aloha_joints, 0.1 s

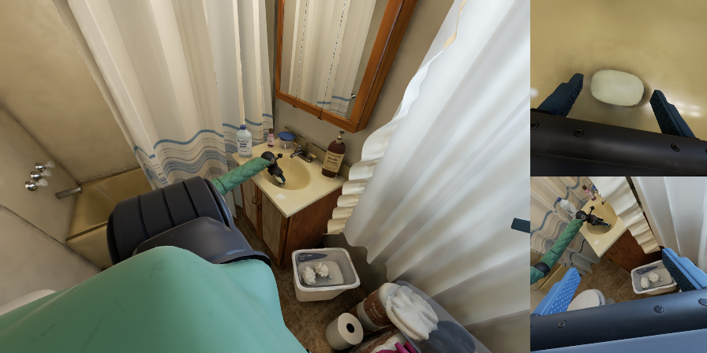R joints 43 35 -26 132 -98 78 19, 613 -52 1211, 22 82 -53, 83 -44 -33, 110. L joints -2 47 10 82 -127 62 -14, 674 780 694, 47 0 -88, 0 -100 0, 90. Torso joints 726. Camera 101 72 1495, 41 63 -66, 84 -54 0
[-0.036, 0.825, 0.166, 1.425, -2.208, 1.081, -0.250, 0.82, 0.751, 0.613, -0.450, 2.298, -1.718, 1.362, 0.327, 1.00, 0.726]

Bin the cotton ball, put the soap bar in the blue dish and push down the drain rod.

[-0.021, 0.815, 0.149, 1.395, -2.213, 1.060, -0.265, 0.82, 0.750, 0.614, -0.450, 2.298, -1.718, 1.361, 0.327, 1.00, 0.726]
